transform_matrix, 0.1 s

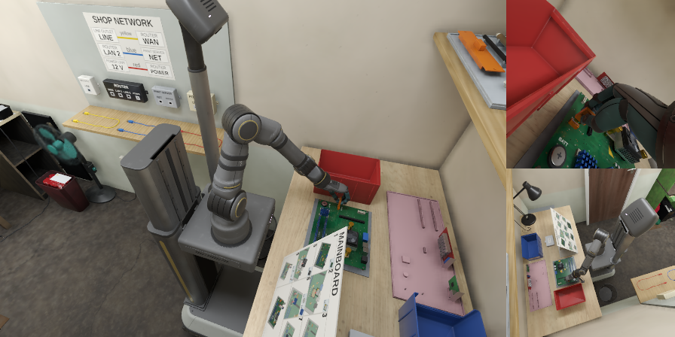R 413 224 64, 25 0 -97, 97 -1 25, 0, tips 13 33 103, 20 46 105, 6 46 105. Base. Camera 320 -460 839, -25 68 -69, 95 32 -3
matrix: 0.014 0.969 0.247 0.413 1.000 -0.015 0.000 0.224 0.003 0.247 -0.969 0.064; gripper: 0.000; thumb: 0.013 0.033 0.103; index: 0.020 0.046 0.105; middle: 0.006 0.046 0.105
base: 0.000 0.000 0.000

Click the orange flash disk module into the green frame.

matrix: 0.014 0.970 0.242 0.412 1.000 -0.017 0.006 0.224 0.010 0.242 -0.970 0.059; thumb: 0.020 0.071 0.076; index: 0.015 0.024 0.093; middle: 0.003 0.026 0.091
